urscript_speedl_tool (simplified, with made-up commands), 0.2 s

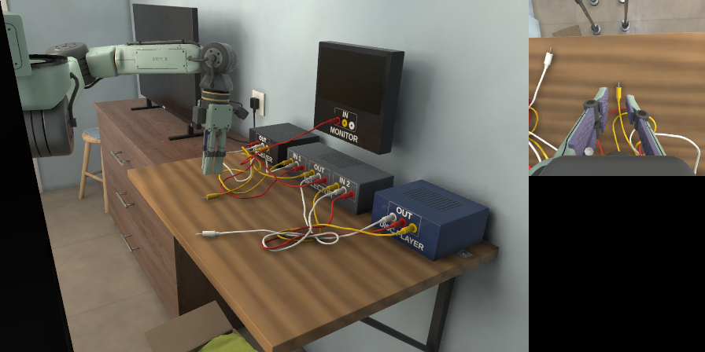R -122 368 956, -10 99 -12, -50 5 86, 28. Base. Camera 458, 1 38 92, 100 -2 0

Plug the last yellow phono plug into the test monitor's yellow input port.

speedl(in_tool([-0.022, 0.001, 0.033, 0.00, 0.00, 0.01]), a=5)
rq_move(212)
set_base([0.000, 0.000, 0.00])
